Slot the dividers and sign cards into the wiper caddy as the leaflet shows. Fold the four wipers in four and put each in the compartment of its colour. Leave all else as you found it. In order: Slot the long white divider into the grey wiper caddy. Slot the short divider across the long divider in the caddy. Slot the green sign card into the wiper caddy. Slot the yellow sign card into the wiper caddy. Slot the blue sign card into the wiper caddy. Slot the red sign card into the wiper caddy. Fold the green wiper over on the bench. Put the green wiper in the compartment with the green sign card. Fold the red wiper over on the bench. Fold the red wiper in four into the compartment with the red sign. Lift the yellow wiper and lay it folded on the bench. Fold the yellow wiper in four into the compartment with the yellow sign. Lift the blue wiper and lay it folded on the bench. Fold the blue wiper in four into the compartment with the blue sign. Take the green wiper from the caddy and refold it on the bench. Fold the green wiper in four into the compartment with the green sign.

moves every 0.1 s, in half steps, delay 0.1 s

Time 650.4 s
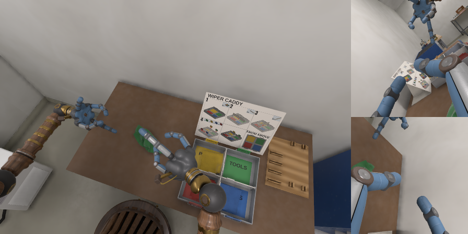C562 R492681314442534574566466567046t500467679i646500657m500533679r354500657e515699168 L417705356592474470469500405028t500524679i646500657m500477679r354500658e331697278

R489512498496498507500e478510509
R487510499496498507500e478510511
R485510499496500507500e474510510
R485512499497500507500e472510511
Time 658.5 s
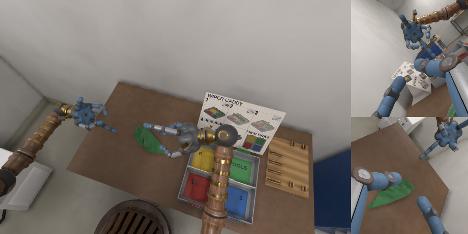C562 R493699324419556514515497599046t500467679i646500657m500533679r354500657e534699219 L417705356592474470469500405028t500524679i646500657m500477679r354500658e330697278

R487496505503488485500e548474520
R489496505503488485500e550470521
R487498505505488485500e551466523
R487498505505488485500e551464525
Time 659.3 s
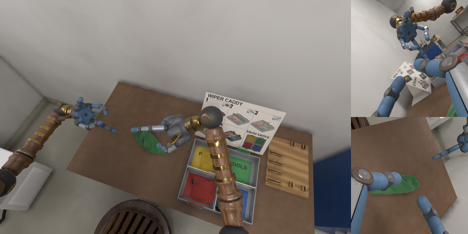C562 R488700327434575502493491599046t500467679i646500657m500533679r354500657e556683230 L417705356592474470469500405028t500524679i646500657m500477679r354500658e330697278

R486500501506486482500e546448537
R488500501506484482500e544446537
R490502500504484483500e540444540
R490502500504486483500e536444541
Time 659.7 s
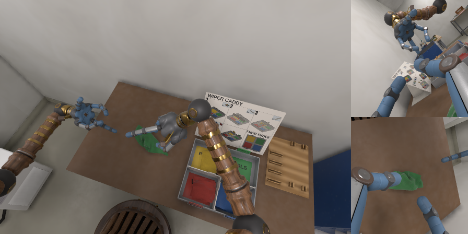C562 R485701328445584498479489597046t500467679i646500657m500533679r354500657e565671239 L417705356592474470469500405028t500524679i646500657m500477679r354500658e330697278

R492502500506486482500e534442541
R494504499506484482500e530438542
R496504499504484483500e527438543
R496502499504486483500e523438544
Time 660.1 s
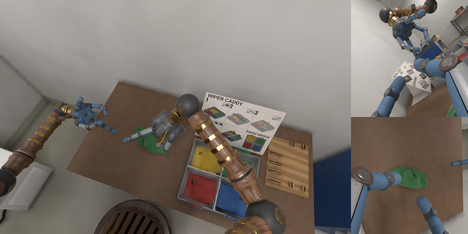C562 R484702329458591495466489594046t500467679i646500657m500533679r354500657e572658248 L417705356592474470469500405028t500524679i646500657m500477679r354500658e330697278

R498502499505486485500e520438543
R500500498505486485500e517436539
R501500498505486485500e512438540
R502502500505486485500e511438538
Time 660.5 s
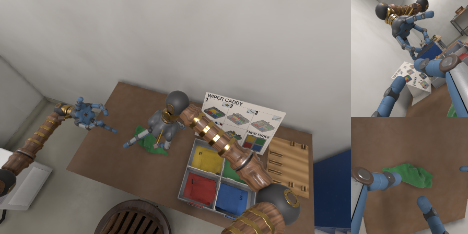C562 R484703329471595495455491589046t500467679i646500657m500533679r354500657e576644257 L417705356592474470469500405028t500524679i646500657m500477679r354500658e330697278

R504502499505488485500e507440537
R506498501505488486500e504442534
R506498499503488487500e502444534
R508498498503490487500e500446533
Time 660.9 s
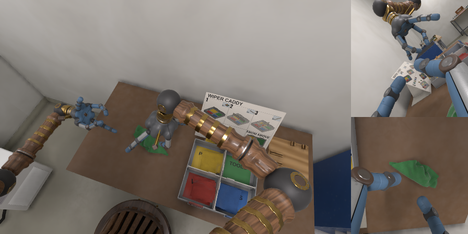C562 R486704329482598495446494584046t500467679i646500657m500533679r354500657e577630264 L417705356592474470469500405028t500524679i646500657m500477679r354500658e330697278

R506498501504490489500e499448529
R508498500504490489500e498452525
R508496500504492491500e495456524
R508496500502494491500e495460522
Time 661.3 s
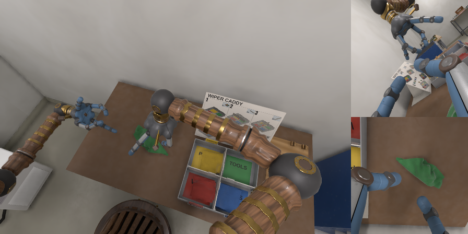C562 R488704330491600497440496580046t500467679i646500657m500533679r354500657e577619270 L417705356592474470469500405028t500524679i646500657m500477679r354500658e330697278

R508496500502494491500e491464523
R506496501503494493500e492468518
R506496501503494493500
R506496499503494493500e495474514
